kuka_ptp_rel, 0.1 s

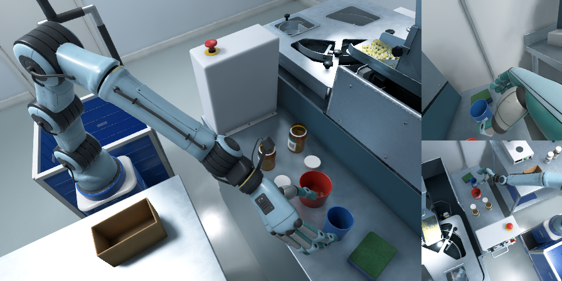R joints -42 20 9 98 60 -14 14, 884 547 119, 26 76 -60, 95 -33 0, 86, tips 18 4 148, 25 108 149, 4 108 150, -15 109 145, -33 118 125. Camera 1057 294 714, -65 17 -74, 41 90 -15

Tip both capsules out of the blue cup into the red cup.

PTP_REL {A1 0.24, A2 -0.22, A3 -1.34, A4 0.83, A5 2.67, A6 0.47, A7 -2.87}
GRIP(105.1)
SET_thumb({thumb_x 0.0, thumb_y -3.2, thumb_z 0.0})
SET_index({index_x 0.0, index_y 1.6, index_z 0.5})
SET_middle({middle_x 0.0, middle_y 3.5, middle_z 0.0})
SET_ring({ring_x 0.0, ring_y 3.0, ring_z 0.0})
SET_little({little_x 0.0, little_y 1.0, little_z -0.4})
